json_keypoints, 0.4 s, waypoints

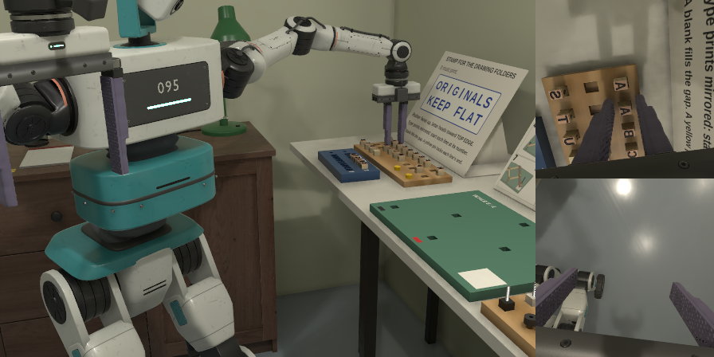R 417 -344 287, 0 0 -100, 0 -100 0, 128. L 135 799 35, 0 0 -100, 55 84 0, 30. Base. Camera 1031 -629 500, -67 67 -33, 71 70 -3
{"right": {"points": [416.8, -344.4, 407.4, 416.8, -270.4, 287.4, 416.8, -418.4, 287.4]}, "left": {"points": [135.1, 798.5, 155.1, 148.5, 819.5, 35.1, 121.4, 777.8, 35.0]}, "base": [0.0, 0.0, 0.000]}

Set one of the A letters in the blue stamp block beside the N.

{"left": {"points": [135.0, 798.6, 155.3, 140.2, 807.2, 35.3, 129.4, 790.4, 35.3]}}
